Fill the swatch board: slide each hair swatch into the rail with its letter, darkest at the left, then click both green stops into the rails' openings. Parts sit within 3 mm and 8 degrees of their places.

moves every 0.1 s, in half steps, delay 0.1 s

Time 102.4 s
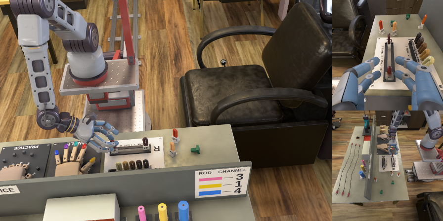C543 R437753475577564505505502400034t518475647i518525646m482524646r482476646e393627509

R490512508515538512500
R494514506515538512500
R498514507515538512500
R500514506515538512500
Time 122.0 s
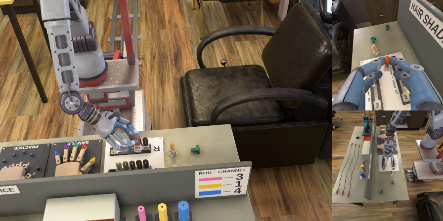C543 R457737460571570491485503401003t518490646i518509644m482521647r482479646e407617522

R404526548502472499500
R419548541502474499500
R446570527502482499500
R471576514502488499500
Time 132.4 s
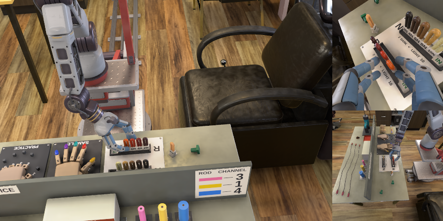C543 R450760477562577482452518414034t518475647i518525647m482526647r482475647e409621515

hold
hold
R496482499t500502500i500499500r500501500
R494460500t500505500i500496500r500504500
R496434499496504499500t500506500i500495500m500499500r500505500
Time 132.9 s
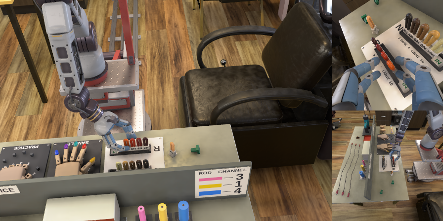C543 R450758477562577482452518414032t518476647i518524647m482526647r482475647e409620516

R508422499493510498500t500504500i500495500r500505500
R537428496489514498500t500503499i500496499m500494499r500504499
R567448492486516496500t500507498i500490497m500486497r500510497
R593474487484518497500t500499500i500499500m500497500r500501500
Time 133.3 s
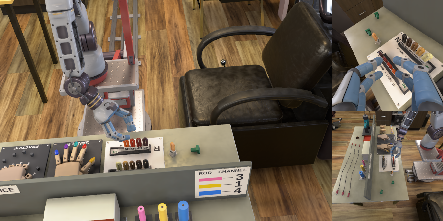C543 R454744476561574473446513417021t518482646i518519646m482523647r482481646e409611531

R605490487482520498500t500499500m500500501
R611502485483520500500t500496501i500504502m500502501
R607506486483518500500
R595512488485516499500
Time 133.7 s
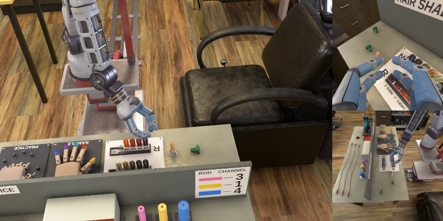C543 R476741473557570457436505423021t518481646i518518647m482520647r482482646e421611535

R581514489487514498500
R558512490
R540508493
R518504496
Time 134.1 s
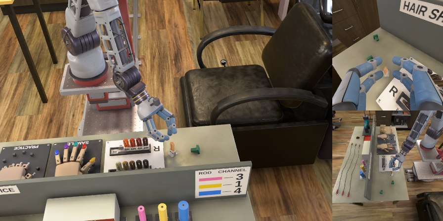C543 R491744471554566448431500428022t518481647i518519647m482519646r482481646e434615534

hold
R500500500
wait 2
R505510496
R510524492
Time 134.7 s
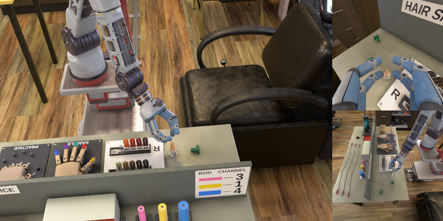C543 R492744471554566448430500428022t518481647i518519647m482519646r482481646e436616534

R514536491500498500500
R510538492500496500500
R506534494
R503526497
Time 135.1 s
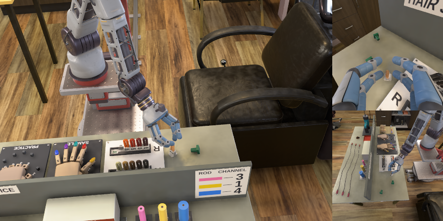C543 R494750469555566449431500427022t518481647i518519647m482519646r482481646e440620529

R502514499
hold
hold
Rm500493501r500506501
Rm500488496r500512496
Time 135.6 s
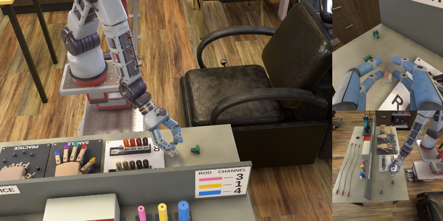C543 R495754469555566449432500427022t518481647i518519647m482519646r482481646e442623526

Rm500487496r500512496
Rm500487495r500513495
Rm500488495r500512495
Rm500487494r500512494
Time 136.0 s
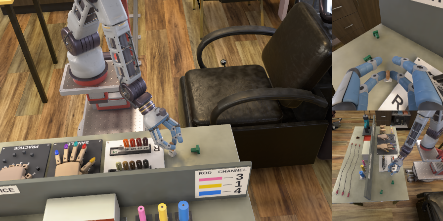C543 R495754469555566449432500427022t518481647i518519647m482510645r482490644e442623526

Rr500512494
hold
Rm500488494
hold
hold
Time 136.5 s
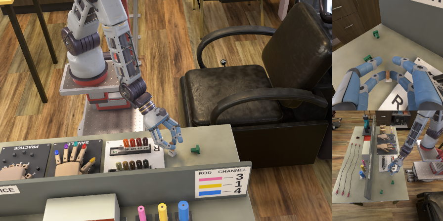C543 R495754469555566449432500427022t518481647i518519647m482510644r482490644e442623526

R500480500
R500456500
R498424501500494500500
R496406499500486500500
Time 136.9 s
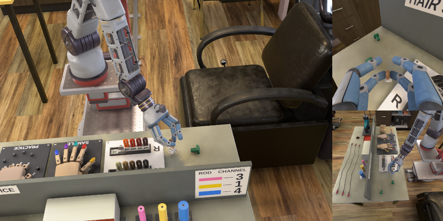C543 R495748469555566449432500427022t518481647i518519647m482510644r482490644e439620529

R481400500500478500500
R465416502501474502500
R436440503501470502500
R413462505498466501500
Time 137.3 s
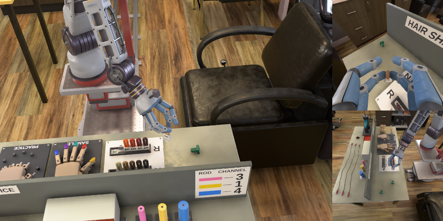C543 R490729469562566458444500417022t518481647i518519647m482510644r482490644e426610540

R394482507500464500500
R389494509500462500500
R384500508501462502500
R384504508501462502500
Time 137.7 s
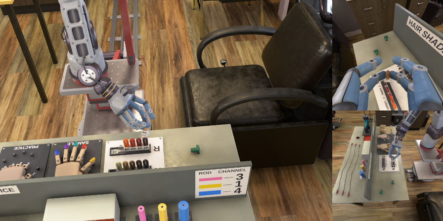C543 R469726471570566474466499406022t518481647i518519647m482510644r482490644e413607541

R386510508500462500500
R393524508500462500500
R413550505498462501500
R438574504498464501500
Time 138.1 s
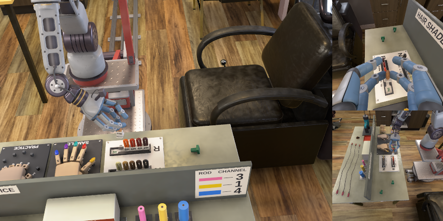C543 R446729473574567492491498400022t518481647i518519647m482510644r482490644e402609535

R466588501500472500500
R487582500500484500500
R500564500
R500542500
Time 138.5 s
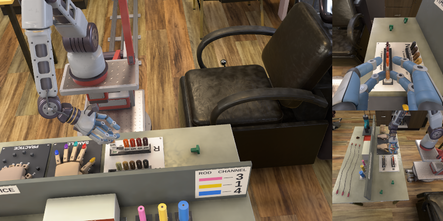C543 R440745474575567504507498400022t518481647i518519647m482510644r482490644e397619518

R500522500
R500508500
hold
hold
R500500500500498500500
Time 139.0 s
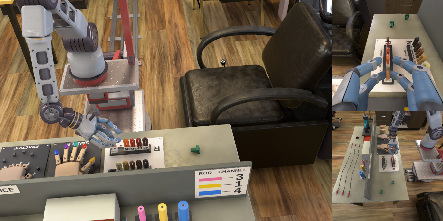C543 R440749474574567504507498400022t518481647i518519647m482510644r482490644e396623513

hold
R500504500500500500500
R500508500
R500512500
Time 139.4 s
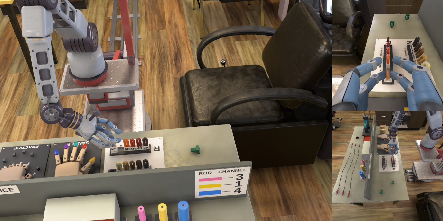C543 R440750474574567504508498400022t518481647i518519647m482510644r482490644e396623513

R500510500
R500510500
R498510501
R500510500
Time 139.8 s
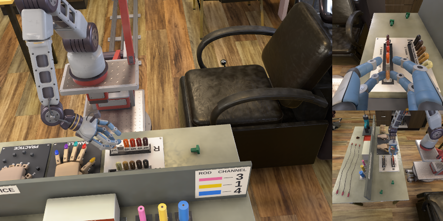C543 R440752474574567504507498400022t518481647i518519647m482509644r482491644e396624512

R500500500
R500498500
hold
hold
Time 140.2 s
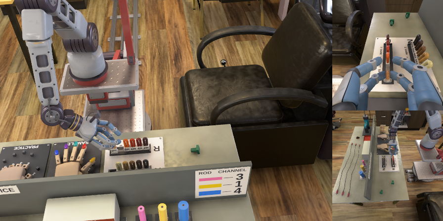C543 R440752474574567504507498400022t518481647i518519647m482509644r482491644e396624511

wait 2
Rm500492497r500508497
Rm500498499r500502499
Rm500501500r500499500
Rt500499500i500501500
Rt500498500i500502500m500501500r500499500
Rr500499500
Rt500496500i500505500m500503500r500496500
Rt500495500i500506500m500510501r500490501
Rt500496500i500505500m500511502r500489502
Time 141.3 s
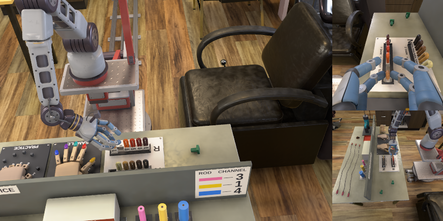C543 R440752474574567504508498400028t518478647i518522647m482513644r482487644e396624511

Ri500502500m500510502r500491502
Rr500494502
Rr500497501
R496502501501502502500m500502500
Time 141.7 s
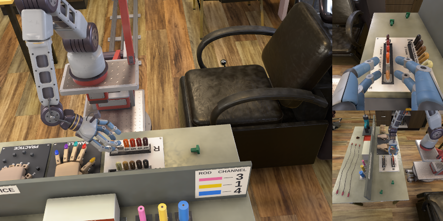C543 R440752474574567504508498400035t518475647i518525647m482523646r482476646e396624511

R487508505503506501500r500499500
R479512507505514502500
R479514507510524505500
R486514507513532508500
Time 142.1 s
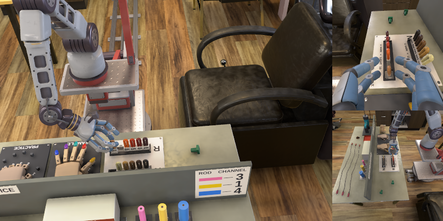C543 R437754475574568501501500400035t518475647i518525647m482525646r482475647e395624511

R491514505515536507500
R494514506515536507500
R498514505515538507500
R500514506516538509500
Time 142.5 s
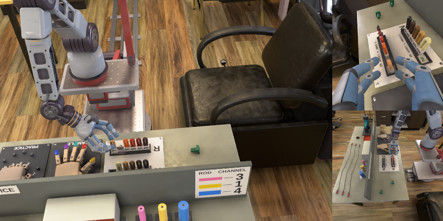C543 R435757476569572491476510403035t518475647i518525647m482525646r482475647e395623513

R505514507516538509500
R508512504513532508500
R511508502508518504500
R513504502
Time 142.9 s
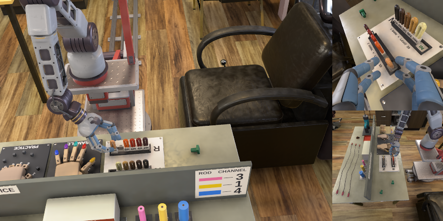C543 R436759476562577482453518413035t518475647i518525647m482525646r482475647e398621515

R522502501
R528502501
R530502502
R527502503
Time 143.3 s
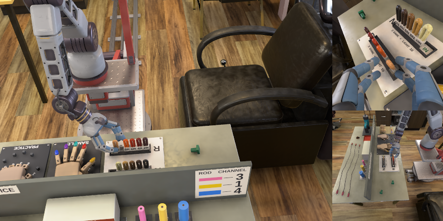C543 R440760477562577482453518414035t518475647i518525647m482525646r482475647e401621515

R522500501
R515500499
hold
hold
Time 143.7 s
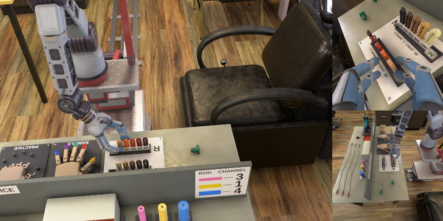C543 R444760477562577482452518414035t518475647i518525647m482526646r482475647e404621515

hold
R494498500t500501500i500499500m500500501r500501500
R487494500i500498500m500499500
R489478499t500506499i500491498m500492498r500508498
R496456499t500508498i500488497m500489497r500512497
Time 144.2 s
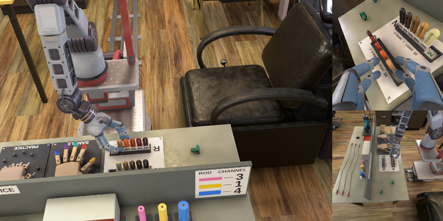C543 R443759477562576482453518414033t518475647i518524647m482526647r482476647e404621515

R500424500497498499500t500501500i500499500m500499500r500501500
R503402501494494496500t500499501m500502501
R519400500491488493500t500497501m500504502
R544416498489486491500
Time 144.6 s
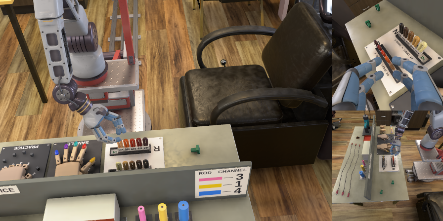C543 R443746477563575481454517413024t518479646i518519646m482521646r482481646e402613528

R575448495488484489500
R595478494487484487500
R607504492489484487500
R612512493488484485500
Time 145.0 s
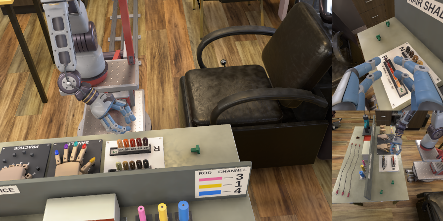C543 R456734476570570483465512407027t518478646i518521647m482522647r482478646e407609536

R614518492488482485500
R614520492488482485500
R614520492488484485500
R611520491488484485500
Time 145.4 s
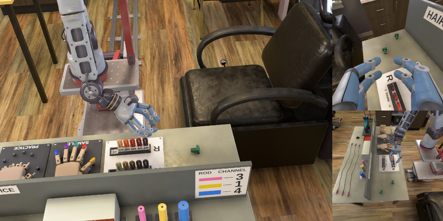C543 R479736475578561487477508403027t518478646i518521647m482522647r482478646e417615527

R611524491488484485500
R607530491490484484500
R587544493494488487500
R559554494495492491500
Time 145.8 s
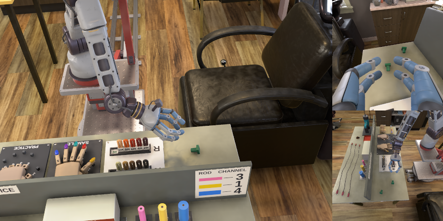C543 R502741474585552492489502401027t518478646i518521647m482522647r482478646e431624518

R530550496
R512538498
R502520499499500498500
R500508500
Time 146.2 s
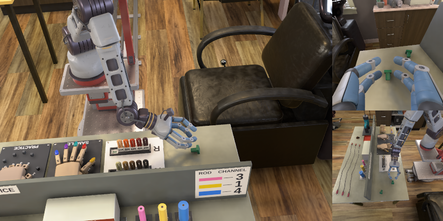C543 R511750473587549494493500400027t518478646i518521647m482522647r482478646e438633511

hold
hold
hold
R506516500
R512532498
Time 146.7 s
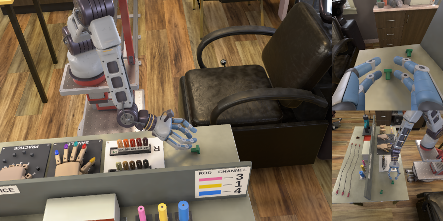C543 R511751473587548494493500400027t518478646i518521647m482522647r482478646e438634510

R516546499
R514546497
R510542499
R504532499
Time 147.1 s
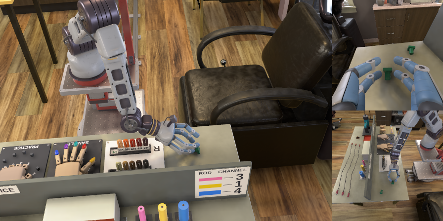C543 R514759473587548494493500400027t518478646i518521647m482522647r482478646e442640506

R500518500
hold
hold
hold
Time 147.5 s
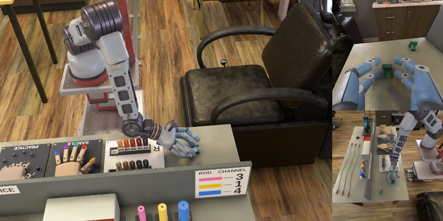C543 R514763472587548494493500400027t518478646i518521647m482522647r482478646e444644504

hold
R503502501
R503506501
R500510500
R500510500
R500510500
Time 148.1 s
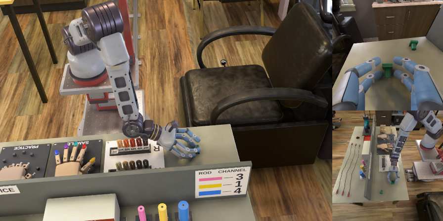C543 R514764472587548494493500400027t518478646i518521647m482522647r482478646e444645504

R500500500
hold
hold
hold
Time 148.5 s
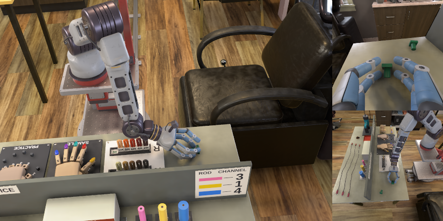C543 R514764472587548494493500400027t518478646i518521647m482522647r482478646e444645504

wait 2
R501500502m500501500r500506501
Rm500492500r500511497
Rm500489498r500512497
Rm500490498r500513496
Rm500494498r500511497
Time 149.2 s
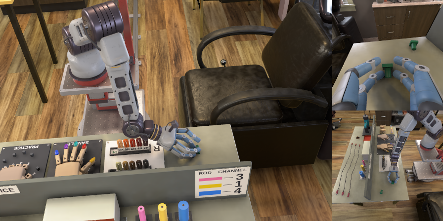C543 R514764473587548494493500400027t518478646i518521647m482517647r482487645e444645504

Rr500511496
Rm500494498
Rm500493498r500508496
Rm500492498
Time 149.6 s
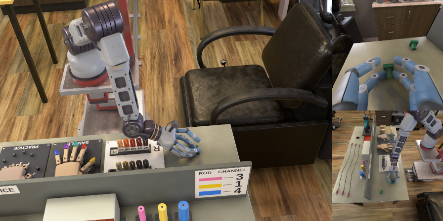C543 R514764473587548494493500400027t518478646i518521647m482518647r482490644e444645504

Rr500507497
hold
hold
R500482500
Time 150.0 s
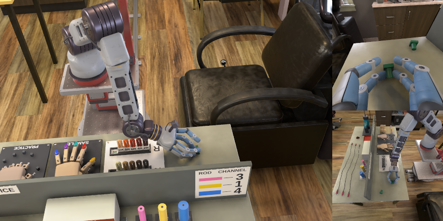C543 R514764473587548494493500400027t518478646i518521647m482518647r482490644e444645504

R500466500
R500462500494494502500
R502474499487486505500
R503484501480478505500
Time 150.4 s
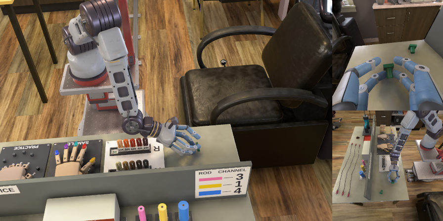C543 R514759473587549494494499400027t518478646i518521647m482518647r482490644e443641506

R503492503477472506500
R501496504475470509500
R501496504475470509500
R501494504475470507500
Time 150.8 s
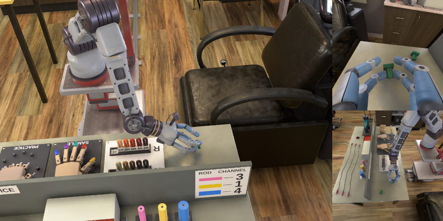C543 R515757473585553502512484402027t518478646i518521647m482518647r482490644e442639508

R499496504475470507500
R499494504475470507500
R501496504475470509500
R501496502475472507500
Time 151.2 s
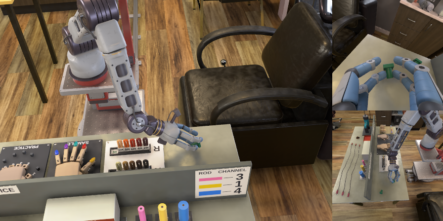C543 R514756475581558509533468411027t518478646i518521647m482518647r482490644e441637509

R501498504475470507500
R499498504475470507500
R501496504475470509500
R499496503475470507500
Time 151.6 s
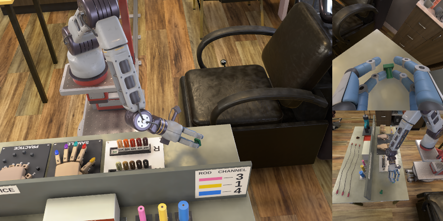C543 R515756475576564515552455427027t518478646i518521647m482518647r482490644e442636510

R499498503475470507500
R498498501475470507500
R501496502475470507500
R499498503475470507500
